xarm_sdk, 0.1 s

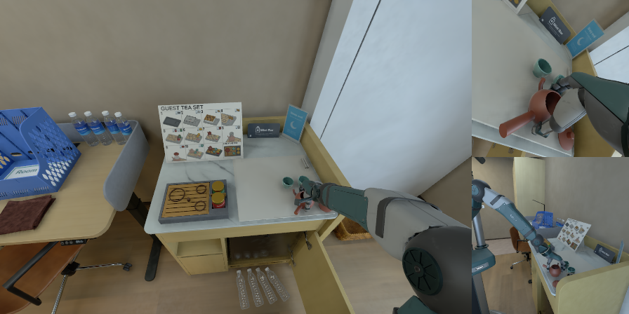R 438 449 39, 5 -4 -100, 59 81 0, 73, tips 15 2 125, 24 90 126, 6 90 125. Base. Head 60 45. Camera -19 244 695, 35 62 -70, 87 -50 0
arm.set_servo_cartesian([438.0, 449.1, 39.0, 179.8, 3.7, 143.7])
arm.set_gripper_position(644)
arm.move_thumb(15.0, 2.0, 124.6)
arm.move_index(23.6, 89.7, 125.8)
arm.move_middle(6.1, 89.7, 125.3)
base.move(0.0, 0.0, 0.0)
head.move(60.1, 44.6)

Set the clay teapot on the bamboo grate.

arm.set_servo_cartesian([437.6, 449.6, 45.3, 179.8, 3.7, 143.7])
arm.set_gripper_position(498)
arm.move_thumb(16.1, 21.2, 124.5)
arm.move_index(23.6, 81.0, 125.6)
arm.move_middle(6.1, 79.9, 124.2)
base.move(0.1, 0.0, 0.0)
head.move(60.0, 44.6)
